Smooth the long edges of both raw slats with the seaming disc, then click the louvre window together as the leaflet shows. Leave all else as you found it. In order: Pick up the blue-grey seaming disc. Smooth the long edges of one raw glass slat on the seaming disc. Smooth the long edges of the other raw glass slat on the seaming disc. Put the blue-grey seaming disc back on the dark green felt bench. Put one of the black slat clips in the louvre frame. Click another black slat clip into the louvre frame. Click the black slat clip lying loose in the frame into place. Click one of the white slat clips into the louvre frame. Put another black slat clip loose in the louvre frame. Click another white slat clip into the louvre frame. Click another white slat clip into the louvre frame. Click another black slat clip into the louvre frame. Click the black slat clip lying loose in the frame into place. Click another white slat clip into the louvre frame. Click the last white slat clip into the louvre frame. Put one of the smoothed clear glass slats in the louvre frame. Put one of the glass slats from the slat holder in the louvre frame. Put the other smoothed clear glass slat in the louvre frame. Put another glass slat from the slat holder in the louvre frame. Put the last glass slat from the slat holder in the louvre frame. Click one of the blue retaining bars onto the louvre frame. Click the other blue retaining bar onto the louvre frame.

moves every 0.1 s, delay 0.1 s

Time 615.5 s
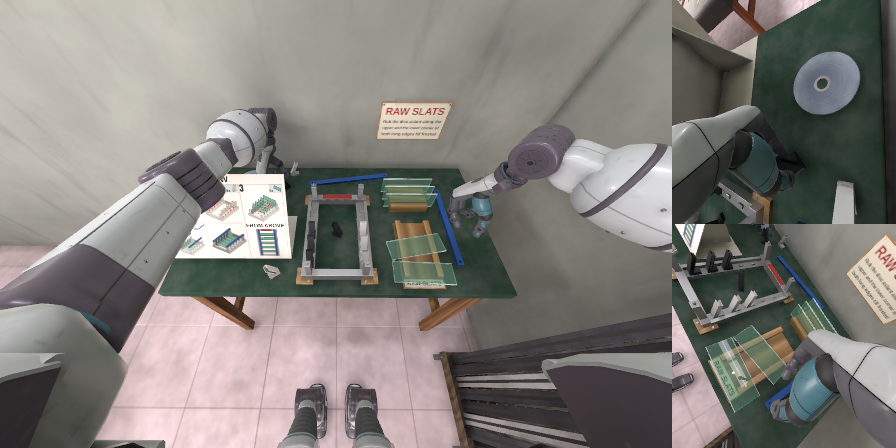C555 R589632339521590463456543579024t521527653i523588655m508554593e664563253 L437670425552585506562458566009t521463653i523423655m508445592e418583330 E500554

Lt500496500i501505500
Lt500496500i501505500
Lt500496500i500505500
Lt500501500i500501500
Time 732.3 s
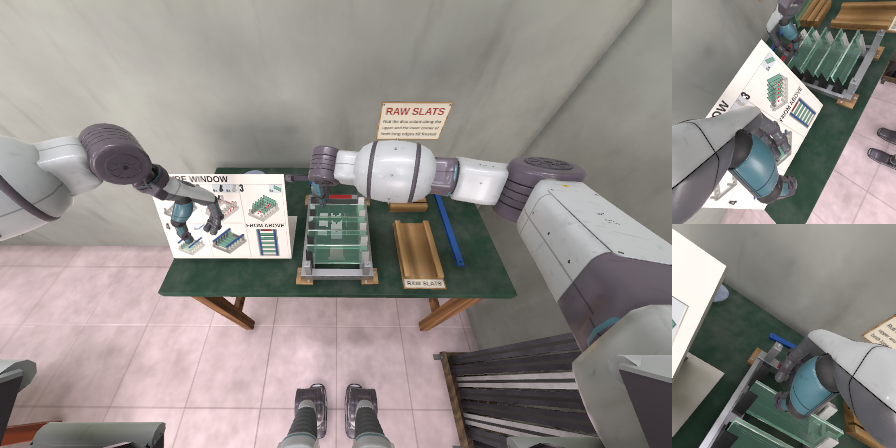C555 R488652384501600491498509600016t521540653i534576655m509576654e599580325 L404626329480591463457458420040t521472653i534412654m509412654e328547245 E500554

R550495503e540491481
R547504499e537495479
R540513494e532500480
R523511494e519501487
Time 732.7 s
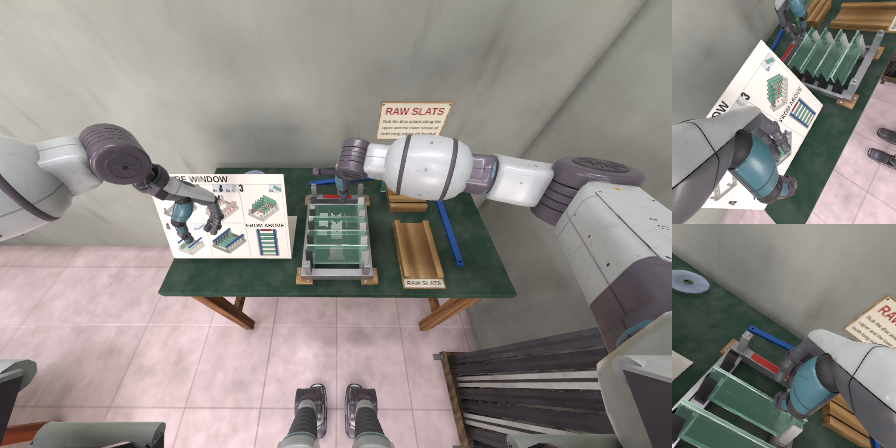C555 R506652385500600491498509600016t521540653i534576655m509576654e613578317 L404626329480590463457457420040t521472653i534412654m509412654e327547246 E500554

hold
hold
R499502500
hold
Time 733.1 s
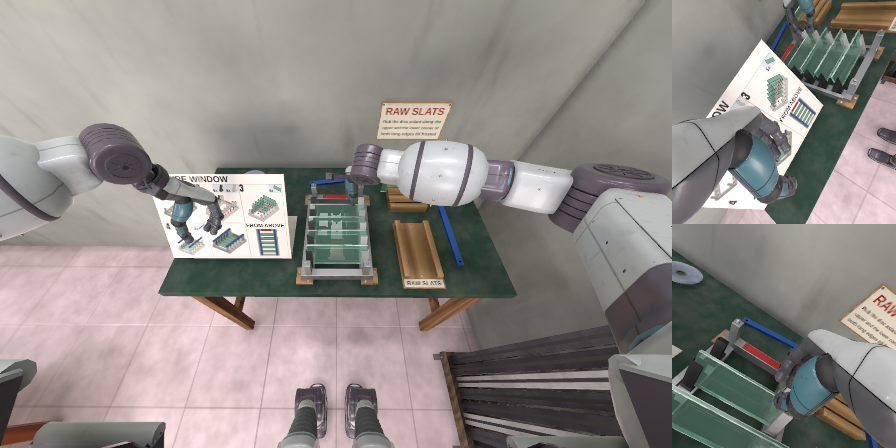C555 R511654384500600491498509600016t521540653i534576655m509576654e616578316 L404626329480590463457457420040t521472653i534412654m509412654e327547246 E500554

hold
R501499500
R501499500
hold
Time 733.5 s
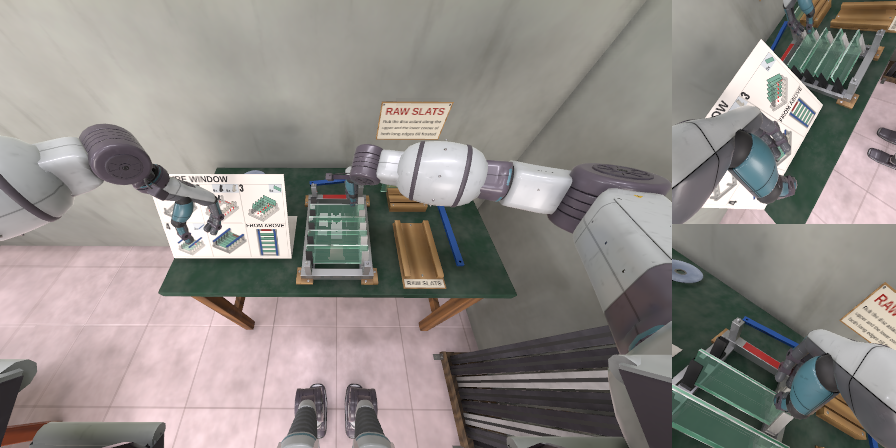C555 R511654384501600491498509600016t521540653i534576655m509576654e615577316 L404626329480590463457457420040t521472653i534412654m509412654e327547245 E500554

hold
hold
R500507497
R500514494
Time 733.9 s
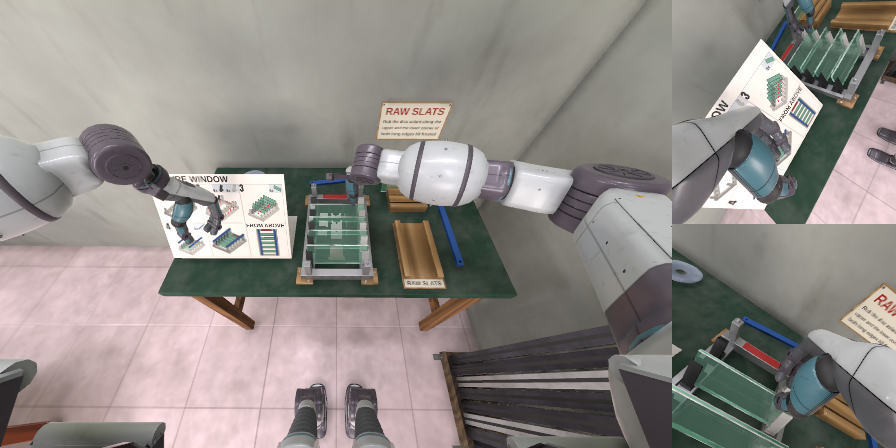C555 R511654384501600491498509600016t521540653i534576655m509576654e616578316 L404626329480590463457457420040t521472653i534412654m509412654e327547245 E500554

R499518491500501501500
R499515492500501501500
R500510495
hold
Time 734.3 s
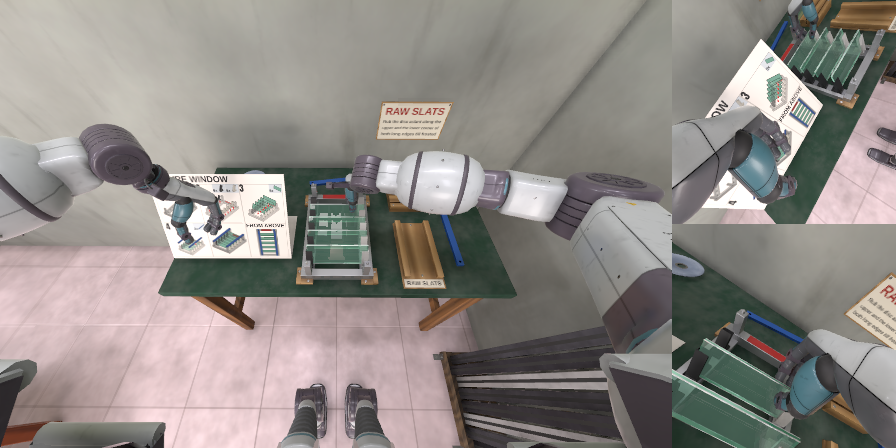C555 R511660381500600491499509600016t521540653i534576655m509576654e616582314 L404626329480590463457457420040t521472653i534412654m509412654e327547245 E500554

R500500500
Rt500501500i500497500m500499500
Rt500505500i500494500m500495500
Ri500494500
Rt500504500i500494500m500495500
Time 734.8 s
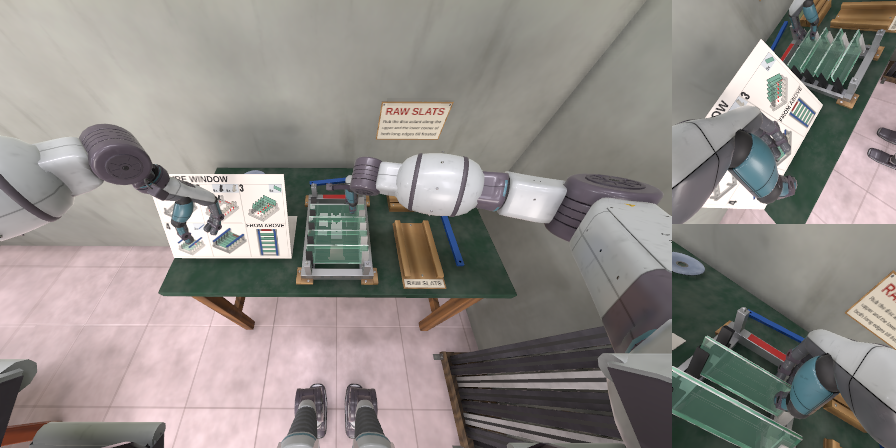C555 R511660381500600491499509600010t521542653i534572655m509573654e616582314 L404626329480590463457457420040t521472653i534412654m509412654e327547245 E500554

Rt500504500i500494500m500495500
Rt500504500i499494499m500495500
Rt500499500i499499499m500498500
Rt501507497i498494498m500497498
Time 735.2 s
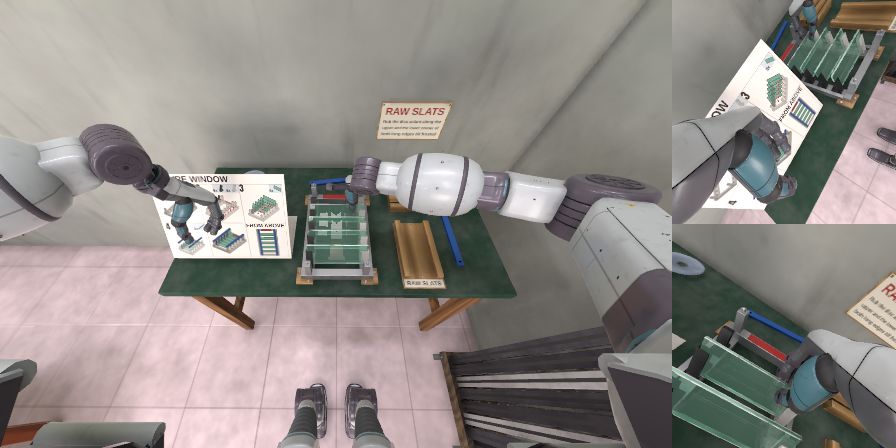C555 R511660381500600491499509600003t521545654i534568655m509569655e616581314 L404626329480590463457457420040t521472653i534412654m509412654e327547245 E500554

Rt502515494i498491496m499494496
Rt502521492i498488495m499491495
Rt502520493i498489496m499492496
hold
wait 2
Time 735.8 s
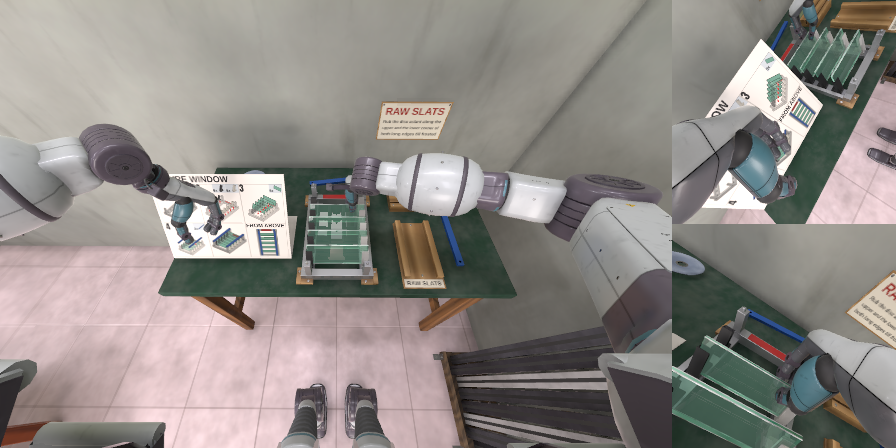C555 R511660381500600491499509600000t522547652i534567655m509568654e616582314 L404626329480590463457457420040t521472653i534412654m509412654e327547245 E500554

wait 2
R500500500
R500502500
R500504499
R500506498
R500508498
R500510497
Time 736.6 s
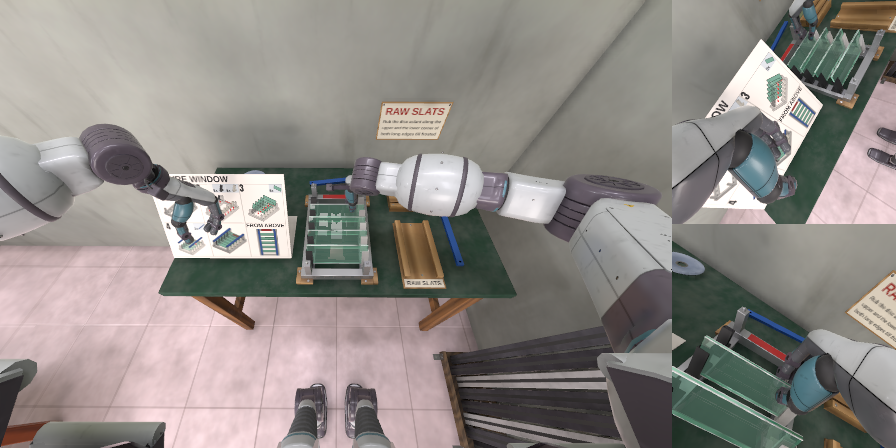C555 R511661381499600491499509600000t521547652i534567655m509568654e616582314 L404626329480590463457457420040t521472653i534412654m509412654e327547246 E500554

R500511497
R500511497
hold
R500507499e499500502
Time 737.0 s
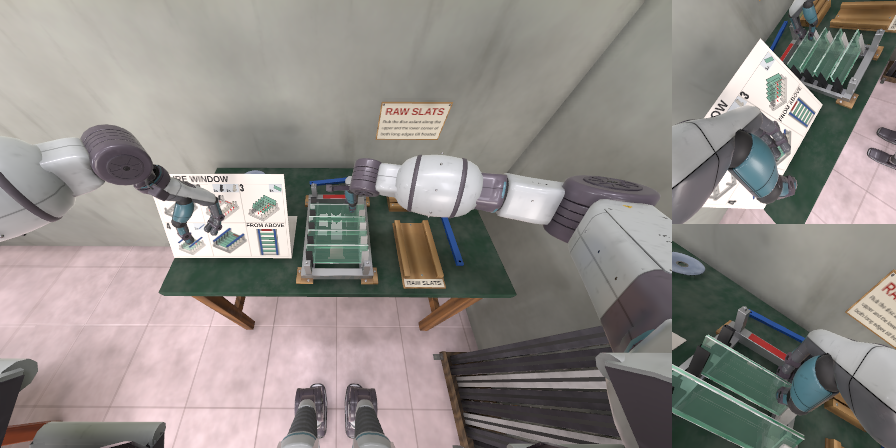C555 R510661381499600491499509600000t521548652i534568655m509569654e616582314 L404627329480590462457457420040t521472653i534412654m509412654e327548246 E500554

R500504500
R500501501
R500498501
R500498501
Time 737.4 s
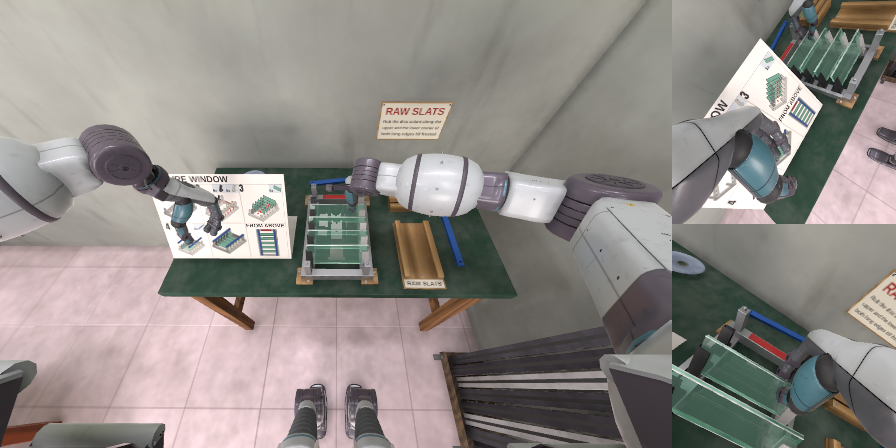C555 R510661380500600490499510600000t521548652i535568655m509569654e616581314 L404626328480590462457457420040t521472653i534412654m509412654e327547245 E500554

hold
hold
hold
Rt502514496i498491497m500493497
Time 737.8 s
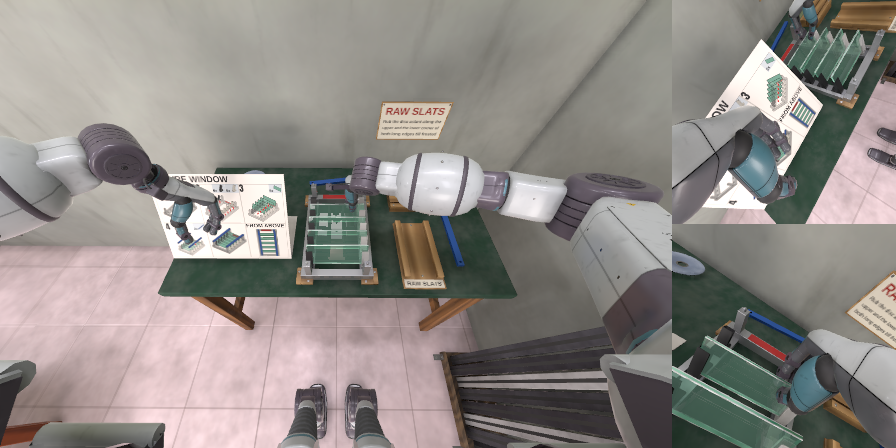C555 R510660380500600491499509600000t521548652i535568656m509569654e616581314 L404626329480591463457457420040t521472653i534412654m509412654e327547245 E500554

Rt501505499i499497499m500498499
Rt500499500i500501500m499500500
Rm499501500
hold
Rt500500499i500501499m500501499
Rt500498499i500503499m500503499
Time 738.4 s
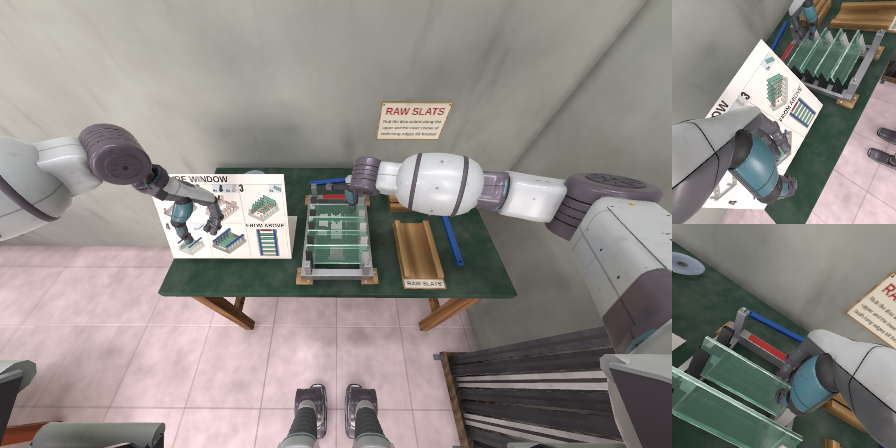C555 R510660380500600491499509600004t521545652i535570655m508570654e616581314 L404626329480590463457457420040t521472653i534412654m509412654e327547245 E500554

Rt500494500i500509500m500505500
Rt500492501i499508500
Rt501495501i499504500m501503500
Rt501499501i499500500
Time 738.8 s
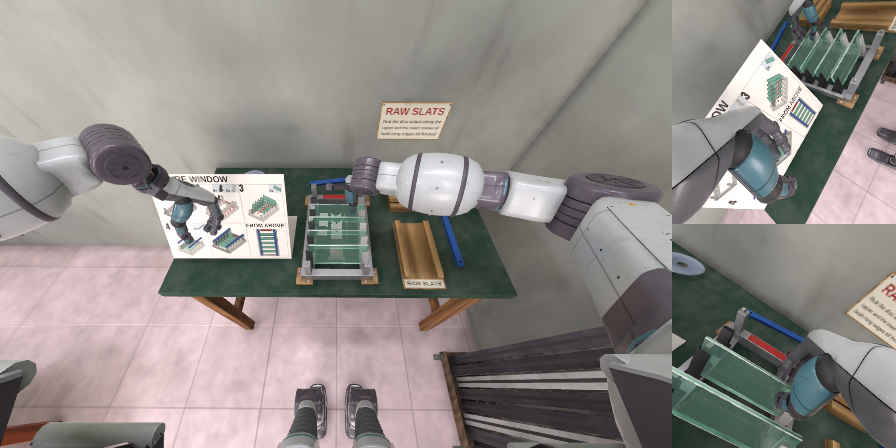C555 R510660380500600491499509600018t521539653i534578655m509575654e616581314 L404626329480590463457457420040t521472653i534412654m509412654e327547245 E500554

hold
R500498501
R501488506t500501500
R503477512
R518477521e509483500
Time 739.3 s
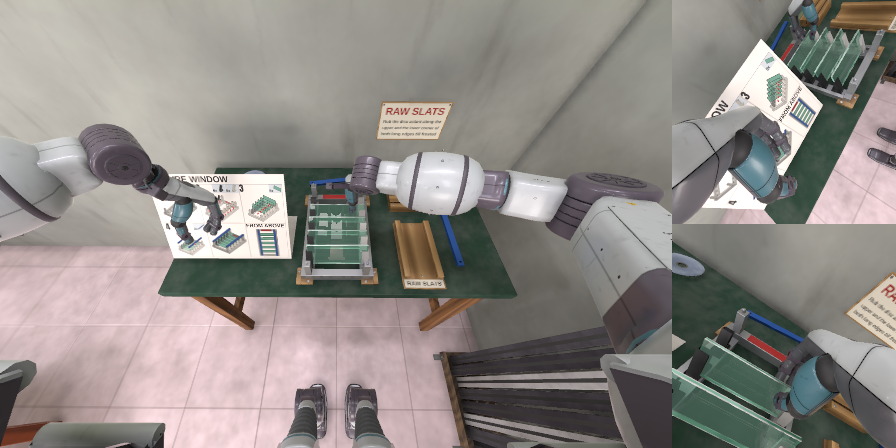C555 R511659381500600491499509600017t522539653i534577655m509576654e616580314 L404626329480590463457457420040t521472653i534412654m509412654e327547245 E500554

R535484527501500500500e517482493
R548492530502500500500e523486487
R551496529502500500500e523490485
R552500529502500500500e522492485
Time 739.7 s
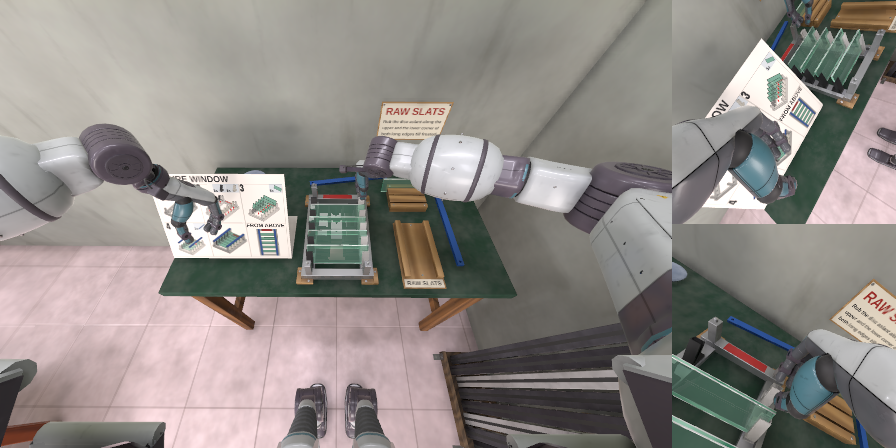C555 R525651393500600492499508600016t522540653i534577655m509576654e624573311 L404626329480591463457457420040t521472653i534412654m509412654e327547246 E500554

R551499529503500500500e520492485
R550500528503500500500e518492486
R550501528503500500500e515493487
R551501528e513494489
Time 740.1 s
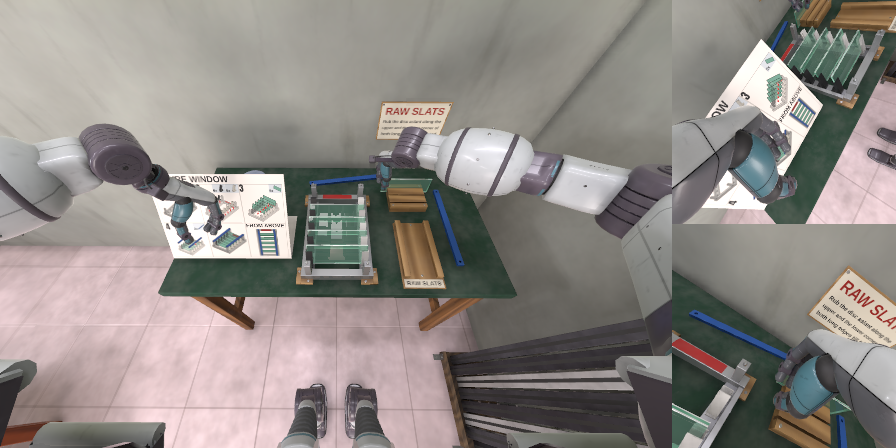C555 R545651405500600496499504600016t522540653i534577655m509576654e631570306 L404626329480590463457457420040t521472653i534412654m509412654e327547245 E500554

R550502528503501500500e511496490
R547510525e508500493
R540517522502500500500e504504495
R525514514e501504497
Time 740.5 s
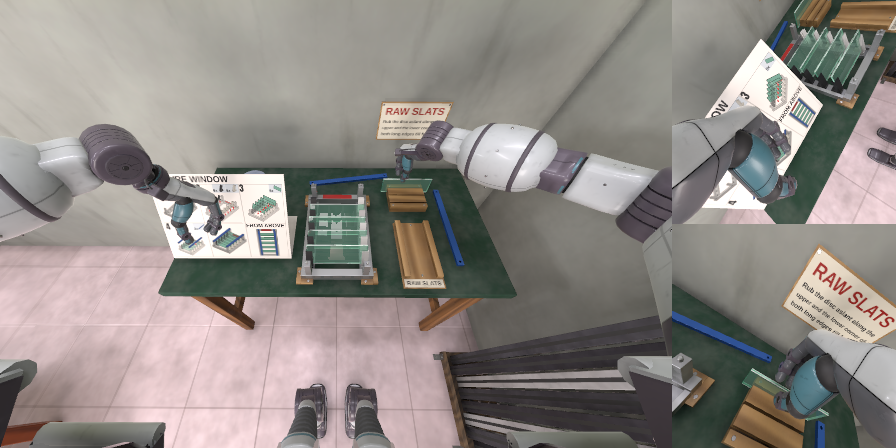C555 R564654416500600498499502600016t522540653i533577655m509576654e634569303 L404626329480590463457457420040t521472653i534412654m509412654e327547245 E500554

hold
hold
hold
R500500499501500500500
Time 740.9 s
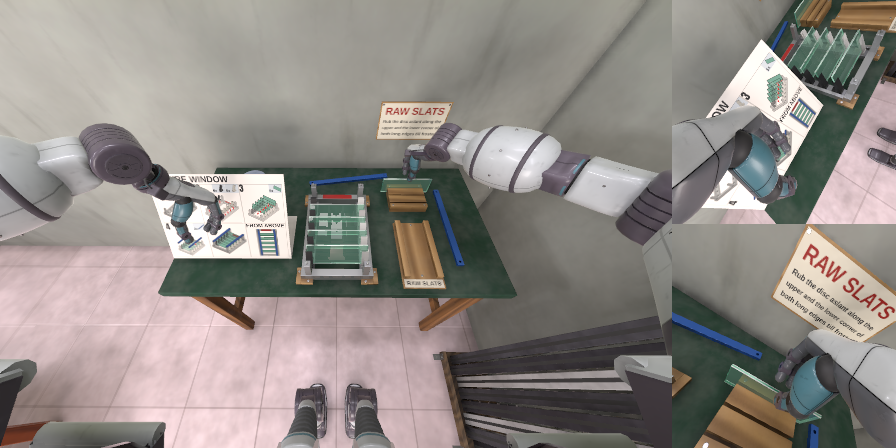C555 R569656419500600499499501600016t522540653i533577655m509576654e634570303 L404626329480590463457457420040t521472653i534412654m509412654e327547245 E500554

R500500500
R501504500
R501510500501500500500
R501516500
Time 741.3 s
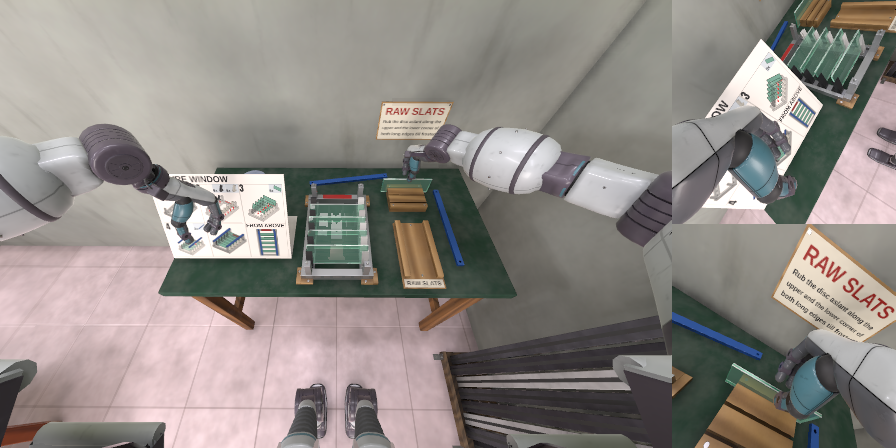C555 R569657419500600500499500600016t522540653i533577655m509576654e634571302 L404626329480590463457457420040t521472653i534412654m509412654e327547245 E500554

R500520500
R500517500
R500509500
hold
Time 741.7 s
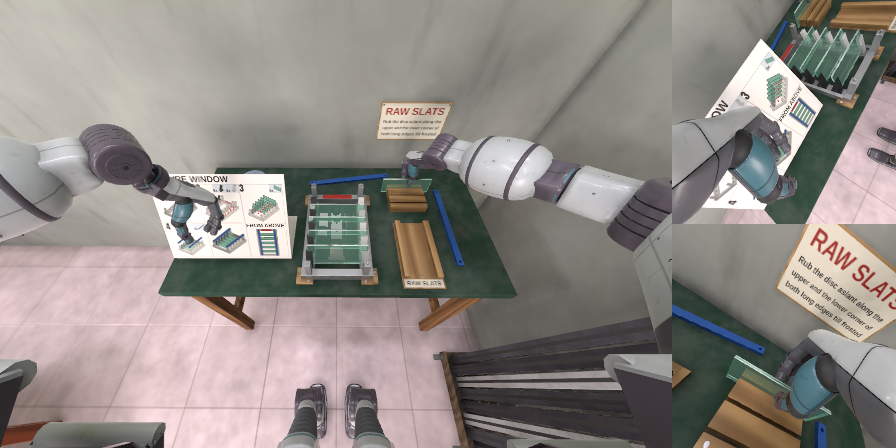C555 R569664419500600500499500600016t522540653i533577655m509576654e633574302 L404626329480590463457457420040t521472653i534412654m509412654e327547245 E500554

hold
hold
hold
Rt500501500i500497500m500499501
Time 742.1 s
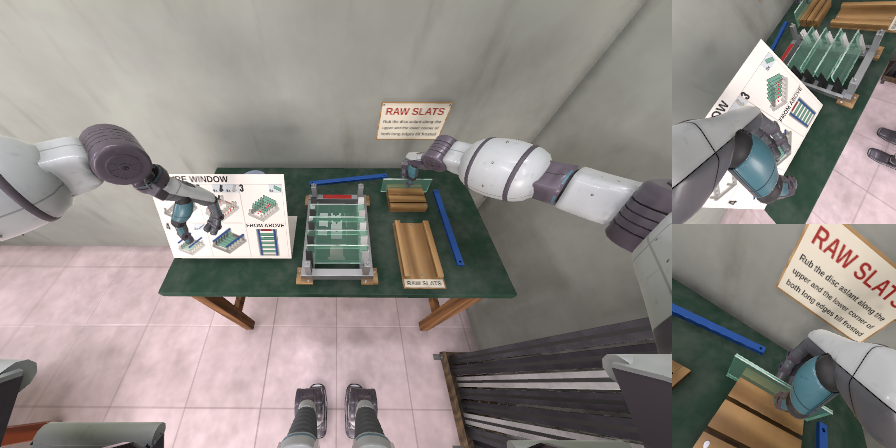C555 R569664419500600501499499600016t522540653i533577655m509576654e633574302 L404626329480590463457457420040t521472653i534412654m509412654e327547246 E500554

Rt500505500i500494500m500496501
Ri500494499m500495500
Rt500505500i500493500m500494500
Rt500504500i500494500m500494500
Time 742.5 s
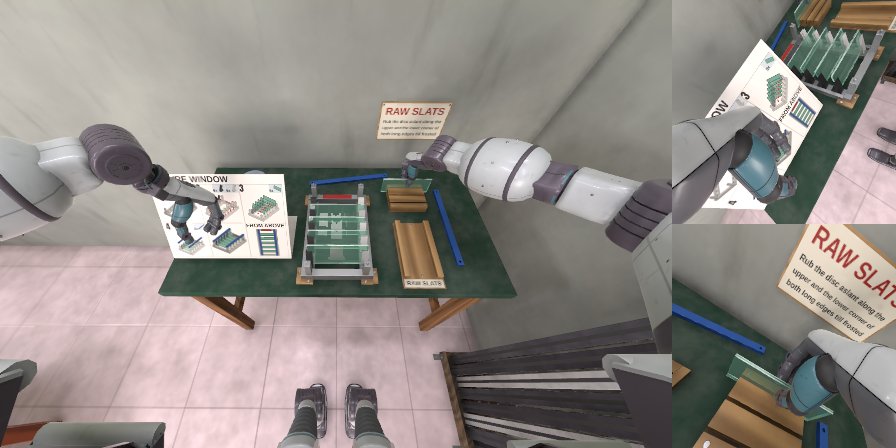C555 R569664419500600501499499600006t522545653i534571655m509571655e633574302 L404626329480590463457457420040t521472653i534412654m509412654e327547245 E500554

Rt500504500i500500499m500494500
Rt499500500i500497499m500499499
Rt500508497i499494498m499497497
Rt501516494i498490497m499493496
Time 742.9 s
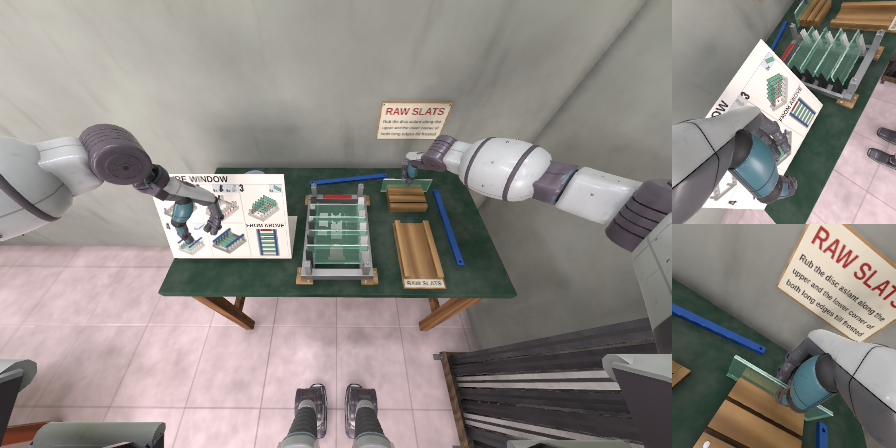C555 R569664419500600501499499600002t521546653i534568655m509569654e633574302 L404626329480590463457457420040t521472653i534412654m509412654e327547245 E500554

Rt502521492i497489496m499490495
hold
Ri498489496
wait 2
R500491499
R499480499
R495462500498500500500e504480503
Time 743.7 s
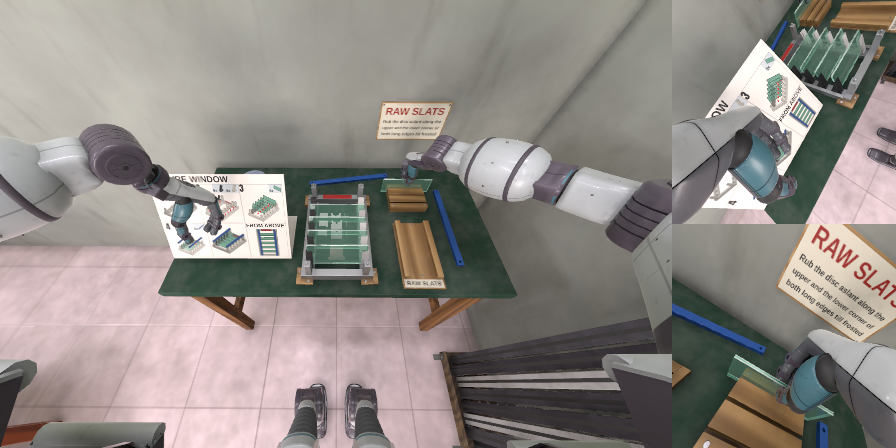C555 R569663418500600500499500600000t522548653i534567655m509568654e634573302 L404626329480590462457457420040t521472653i534412654m509412654e327547245 E500554

R489450499495500500500e502474508
R480447498493500500500e496474512
R470454495492500500500e490480516
R459464495491500500500e483484521
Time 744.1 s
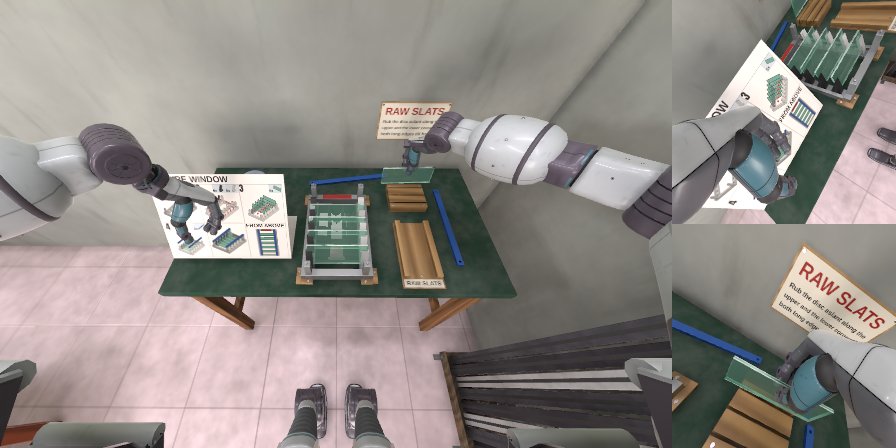C555 R564644418500600494499506600000t521547653i534567655m509568654e633564306 L404626329480590463457457420040t521472653i534412654m509412654e327547246 E500554

R450477493491499500500e476490526
R445489492491499500500e470496528
R443493492491500500500e467498528
R443497492491500500500e464500528
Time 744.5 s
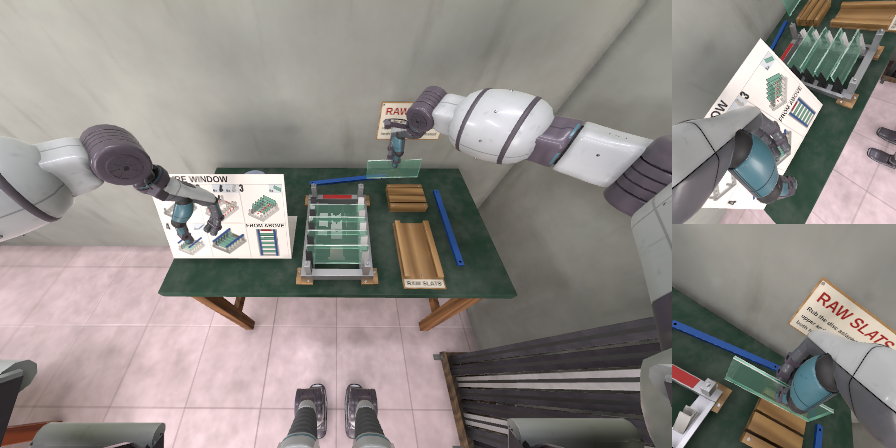C555 R544636414500599483499517598000t521547653i534567655m509568654e622561316 L404626329480590463457457420040t521472653i534412654m509412654e327547245 E500554

R443501490491500499500e462502527
R443499491492500499500e461502525
R443499492492500500500e459502524
R443504491492500500500e457504522
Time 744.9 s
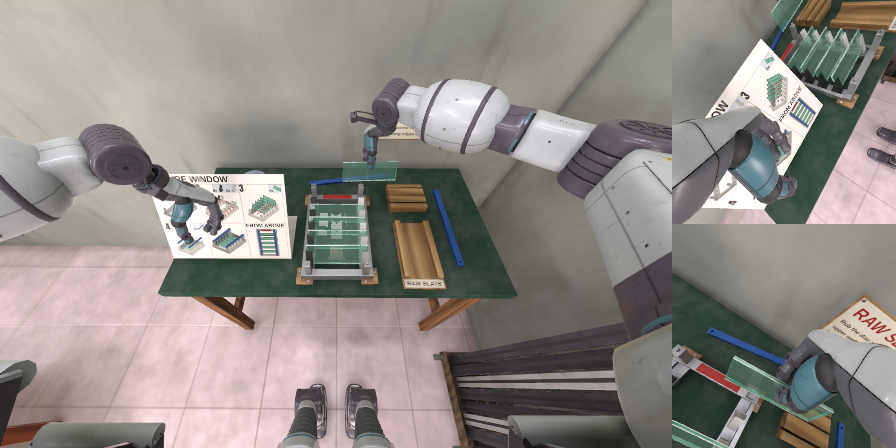C555 R521635409500596471499529596000t521547653i534567655m509568654e606562326 L404626329480590463457457420040t521472653i534412654m509412654e327547245 E500554

R445509491492500500500e456506520
R453519489492500500500e461511515
R464529488493500500500e469516509
R480524491e483513504
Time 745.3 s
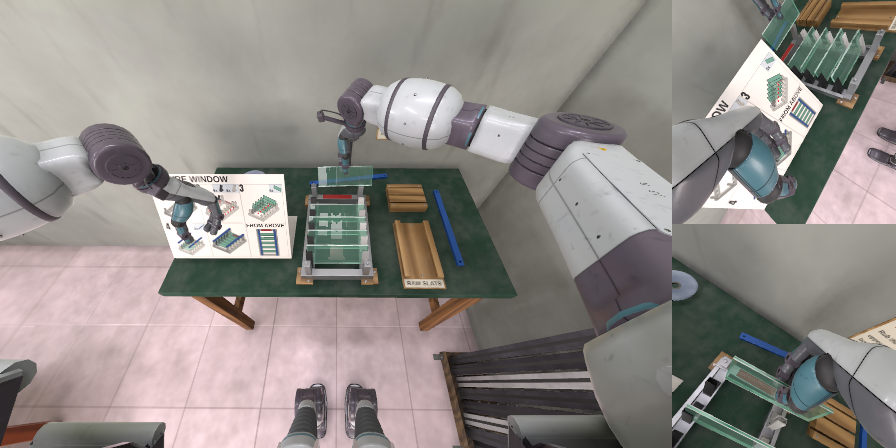C555 R500641405501592460499540592000t521548653i534567655m509568654e590567332 L404626329480590462457457420040t521472653i534412654m509412654e328547245 E500554

hold
R501498500
R501499499t503520493i497489496m499491496
hold
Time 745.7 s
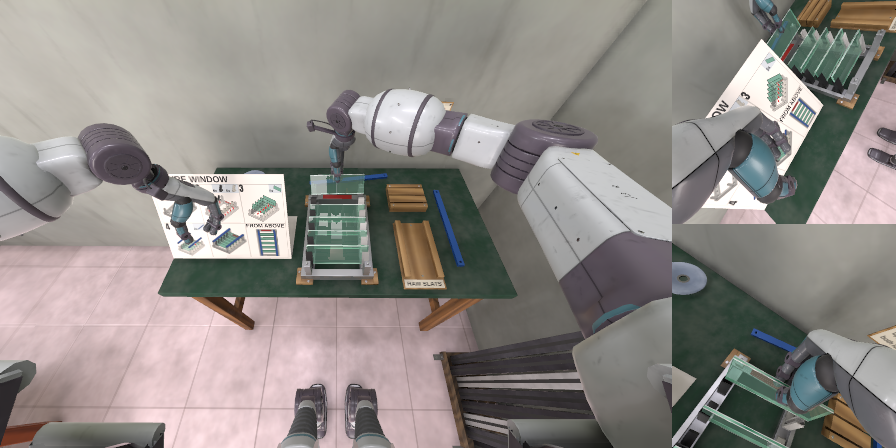C555 R497645403501591459499541591000t521548653i534567655m509568654e588568333 L404626329480590463457457420040t521472653i534412654m509412654e327547245 E500554

hold
R499500500
R499499500
hold
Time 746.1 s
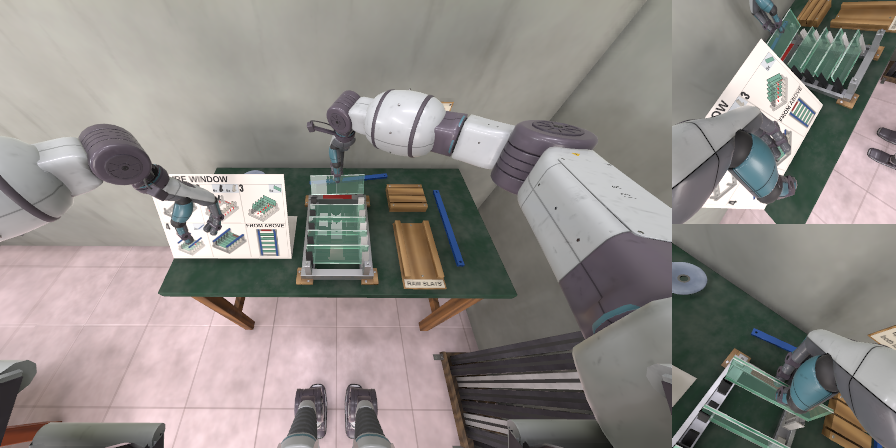C555 R497645403501591459499541591000t522548653i534567655m510568654e589568332 L404626329480590463457457420040t521472653i534412654m509412654e327547245 E500554

R500499500
hold
hold
R500503498501502501500
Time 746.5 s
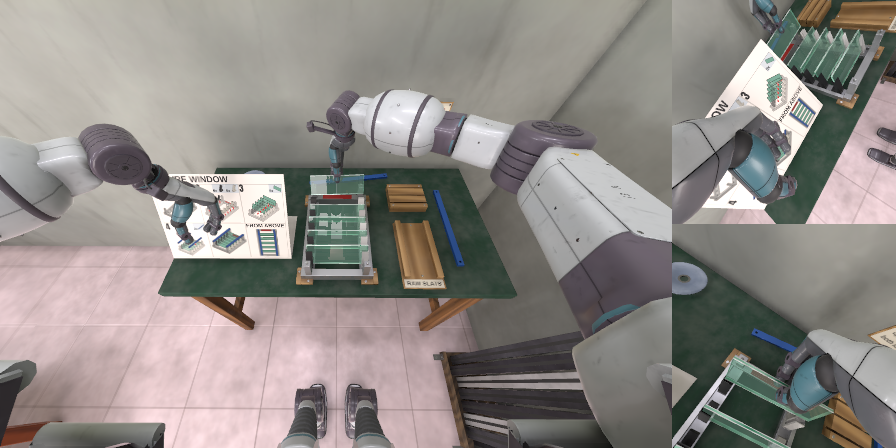C555 R496645403501591459499541591000t522548653i534567655m510568654e588568333 L404626329480590463457457420040t521472653i534412654m509412654e327547245 E500554

R501506496502503501500
R501508494
R501507495
R500508496
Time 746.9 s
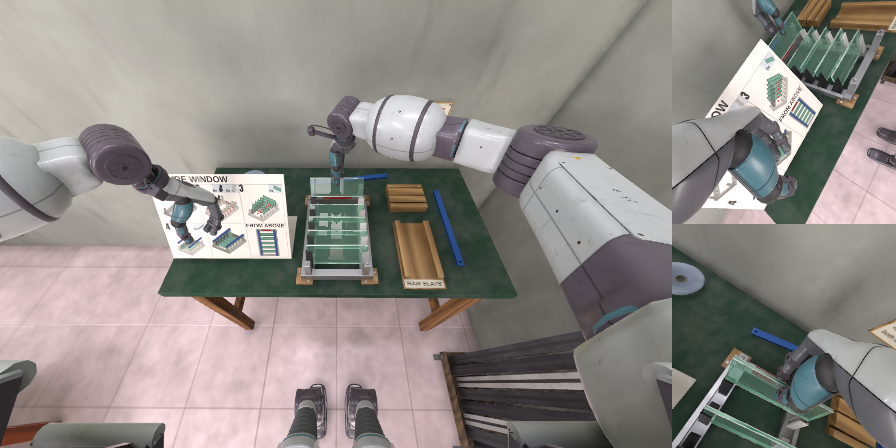C555 R497647401499592460501540592000t522548653i534567655m510568654e590569332 L404626329480590463457457420040t521472653i534412654m509412654e327547245 E500554

R500508497
hold
R500500499
hold
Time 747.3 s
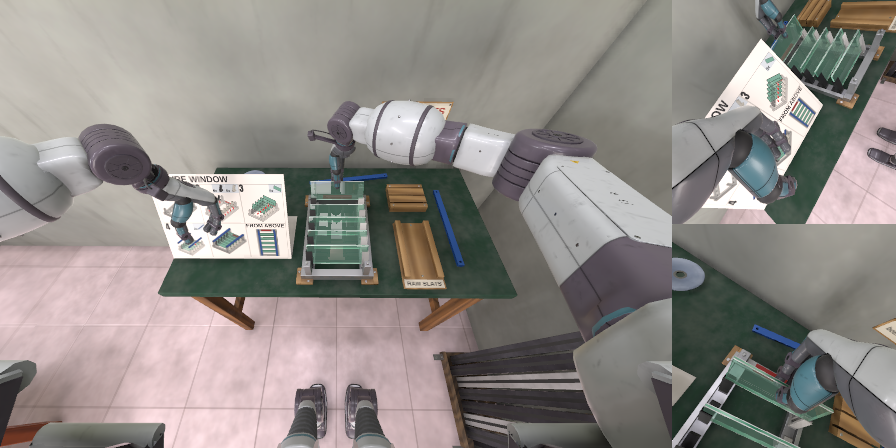C555 R497650400499592460501540592000t522548653i534567655m510568654e590571331 L404626329480590463457457420040t521472653i534412654m509412654e327547245 E500554

hold
R500500500
hold
hold
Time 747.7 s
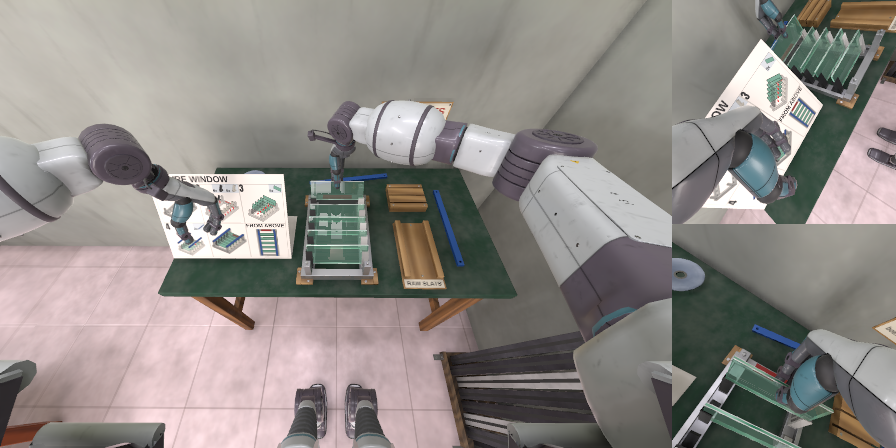C555 R497650400499592460501540592000t522548653i534567655m510568654e590571331 L404626329480590463457457420040t521472653i534412654m509412654e327547245 E500554

hold
R501499500
hold
hold
hold
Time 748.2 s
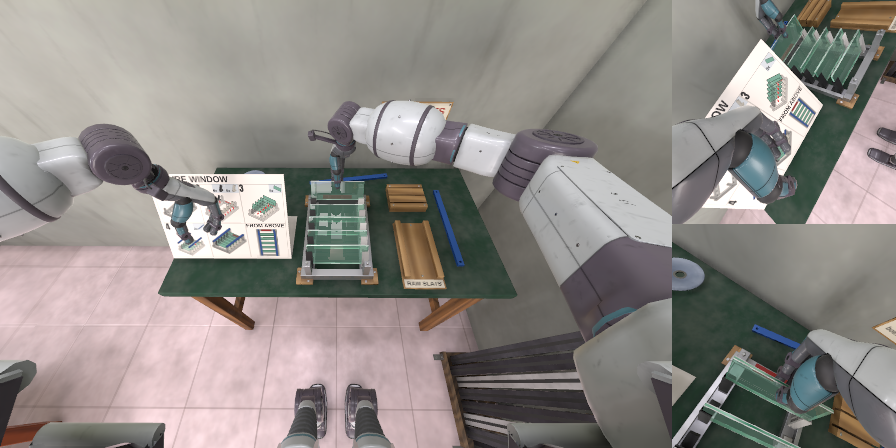C555 R497650400499592460501540592000t522548653i534567655m510568654e590571331 L404626329480590463457457420040t521472653i534412654m509412654e327547245 E500554

R500508496
R500516491501500500500
R500522488
R500520490t504520493e504507496
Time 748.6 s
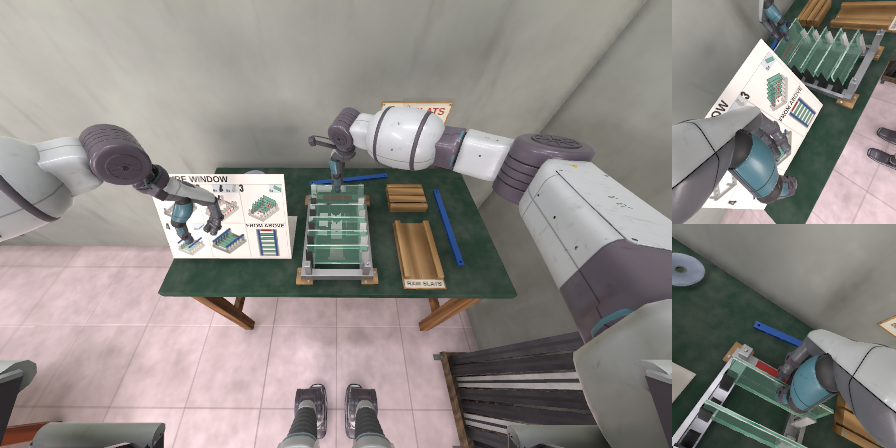C555 R497656397499592461502539592000t522548653i534567655m510568654e592574330 L404626329480590462457457420040t521472653i534412654m509412654e327547245 E500554

R500515492501500500500
R500510495
R500506497
R500504498
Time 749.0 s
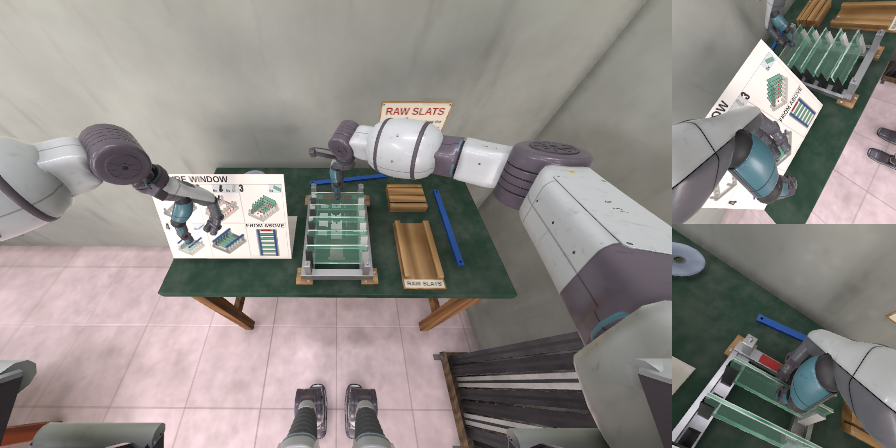C555 R497660395499592462502538592000t522548653i534567655m510568654e592575329 L404626329480590463457457420040t521472653i534412654m509412654e327547245 E500554

R500501499
R500500500
hold
hold
hold
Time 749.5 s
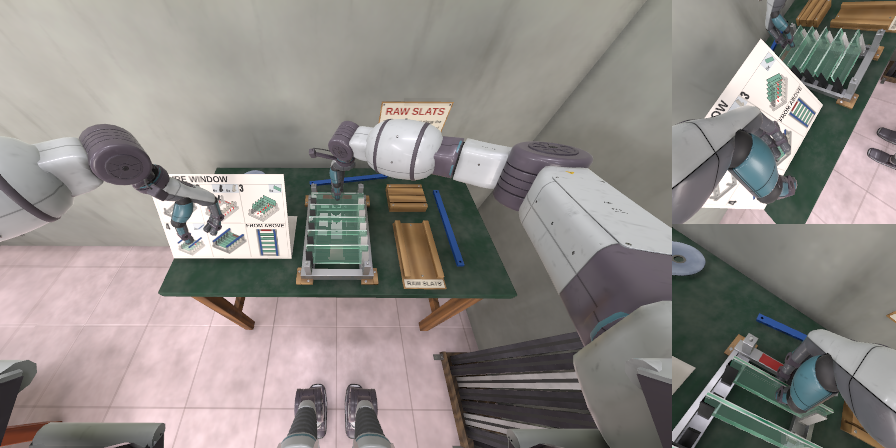C555 R497661395499592462502538592000t522548653i534567655m510568654e592576329 L404626329480590462457457420040t521472653i534412654m509412654e327547245 E500554

R500500499t502510497i499494498m499495498 L515490514502498500500i500499500m500499500
Rt500501500i500499500m500499500 L529480527503496499500t500496500i499501500m499501500
Rt500499500i500501500m500501500 L538474536504495498500t500499500i500501500
R501499501 L538475536504494498500t500498500m500501500
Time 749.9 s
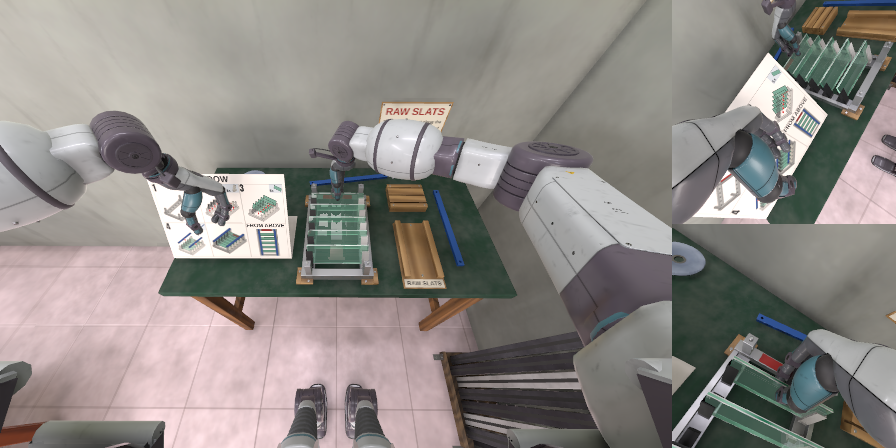C555 R497661395499592462502538592002t522546653i534568656m510569655e592575329 L413620338483592465460461417038t521470653i533412654m509412654e330549256 E500554

R500488505t500499499i500501499m500501499 L538475535504494499500t501493499i500503500m500503500e517500544
R503476509500499500500t500501500i500499500m500499500 L537474534504495499500t500501500i500499500m500499500e519498544
R517469507502493501500t500498500i499502500m500502500 L537474535504495498500t500496500i500502500m500502500e520497543
R534475499504487500500t500494500i499508500m500506500 L538479534504495498500t499504501i500500501m500499501e522500542
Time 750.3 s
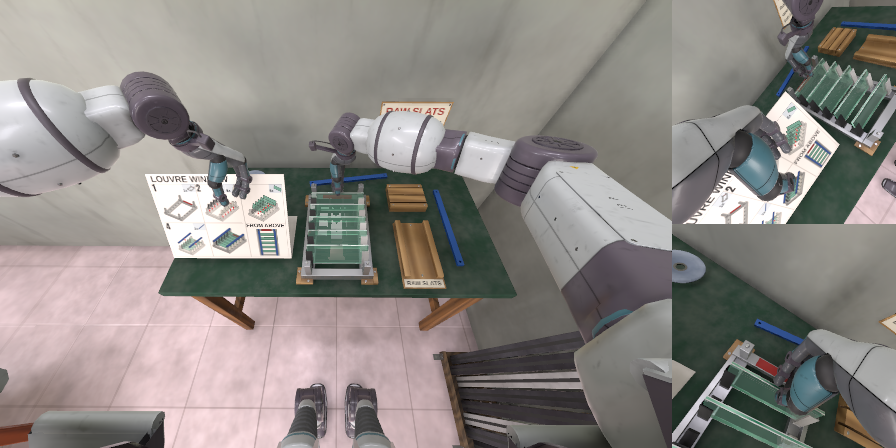C555 R499653398500593463498537593004t522546653i534569655m510570655e595571329 L429610353487594468466466412035t522468653i534413654m509413654e338549274 E500554

R545480493505483500500t500490500i500512500m500510500 L540482535504494499500e524501543
R547480492505481501500t500489500i500511500m499511500 L542483537505495499500e527499542
R548486489504481502500t500488500i500510499m499511500 L542490537505495499500t500501500i500500499
R547489488504481502500t500492500 L541494538505495499500
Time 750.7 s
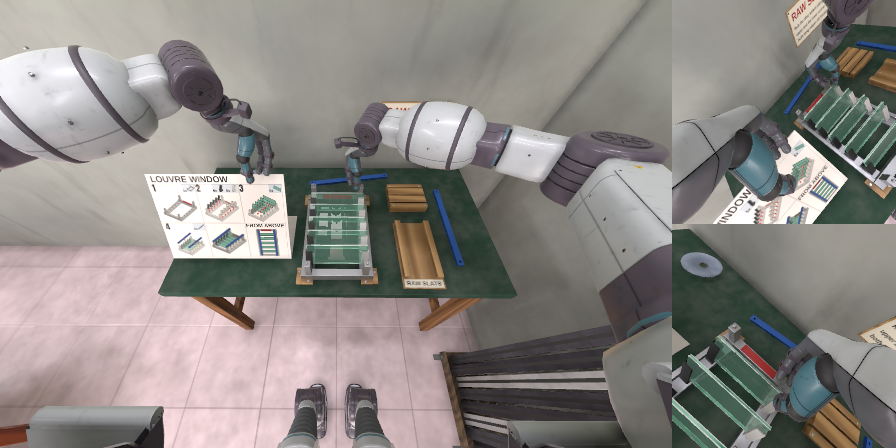C555 R518646395508595471474530592029t522533653i533582655m509583655e613566321 L445603368491596473473471408037t521471653i534414655m509413655e348549292 E500554

R548490489504481502500t500496500i500504500e545490469 L540497538504494499500
R548493488504481502500e542490468 L540500538504494499500
R549495489504481503500e540492466 L541501539505495499500
R549497488504481503500e538495465 L542501538506495499500
